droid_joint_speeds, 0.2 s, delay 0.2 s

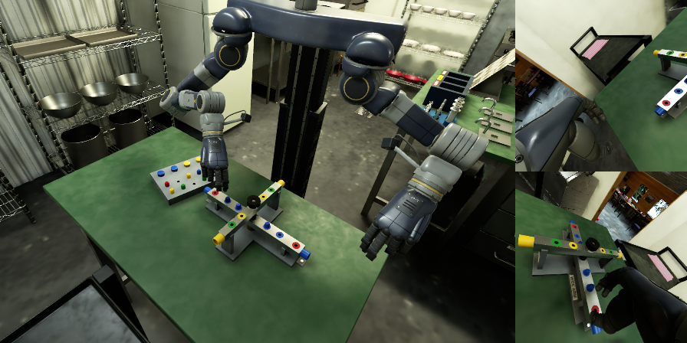R joints 64 44 -101 130 32 -75 22, 359 -70 948, 3 2 -100, 78 63 3, 36, tips 15 23 124, 25 75 127, 6 71 125, -10 40 66, -22 39 59. L joints 87 69 -66 103 80 -80 -11, 444 378 1058, 0 -1 -100, -94 35 0, 37, tips 15 -21 125, 23 -72 125, 6 -73 125, -10 -40 66, -21 -39 60. Torso joints 623. Base. Camera 881 301 1527, -69 -33 -64, -48 88 6

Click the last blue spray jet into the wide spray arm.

[0.91, 0.58, -0.10, -0.03, 1.33, 0.40, -1.45, 0.65, 0.000, 0.000, 0.000, 0.000, 0.000, 0.000, 0.000, 0.000, 0.000, 0.000, 0.000, 0.000, 0.000, 0.000, 0.000, -0.01, 0.00, 0.00, -0.02, 0.00, 0.00, -0.01, 0.62, 0.000, 0.000, 0.000, 0.000, 0.000, 0.000, 0.000, 0.000, 0.000, 0.000, 0.000, 0.000, 0.000, 0.000, 0.000, 0.000, 0.000, 0.000, 0.00]
